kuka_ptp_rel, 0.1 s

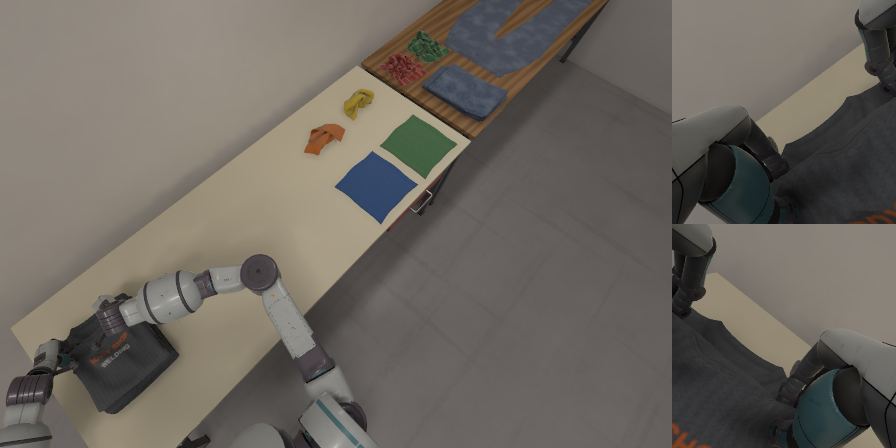R joints 130 19 -93 84 60 -68 63, 899 89 902, 3 1 -100, 99 15 3, 7, tips 24 46 152, 29 74 154, 6 73 154. L joints 132 53 -96 93 69 -58 42, 897 281 901, 3 0 -100, -100 9 -3, 8, tips 21 -45 153, 29 -73 154, 6 -74 154. Torso joints 289. Base. Camera 190 -249 2178, 28 -33 -90, -73 -68 2

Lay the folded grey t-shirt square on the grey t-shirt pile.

R: PTP_REL {A1 -0.24, A2 0.00, A3 -0.03, A4 -0.03, A5 -0.23, A6 0.13, A7 0.06}
R: GRIP(0.0)
L: PTP_REL {A1 -0.16, A2 -0.02, A3 0.01, A4 -0.12, A5 -0.08, A6 0.13, A7 -0.06}
L: GRIP(0.3)
